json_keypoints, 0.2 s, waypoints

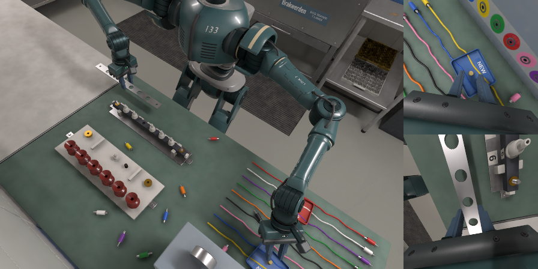R 325 -205 65, 0 0 -100, 100 1 0, 31. L 514 633 59, 37 33 -87, 66 -75 0, 28. Base. Camera 780 478 834, -49 -29 -82, -61 78 9
{"right": {"points": [325.1, -205.2, 184.7, 299.4, -205.5, 64.7, 350.5, -204.8, 64.6]}, "left": {"points": [469.8, 593.1, 163.7, 530.2, 614.6, 59.4, 498.2, 650.7, 59.5]}, "base": [0.0, 0.0, 0.000]}

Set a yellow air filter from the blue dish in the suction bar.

{"right": {"points": [325.1, -205.5, 185.1, 314.6, -205.3, 65.1, 335.0, -204.9, 65.1]}, "left": {"points": [481.0, 599.2, 144.3, 541.5, 620.7, 40.1, 509.5, 656.8, 40.2]}, "base": [0.3, -0.3, 0.000]}
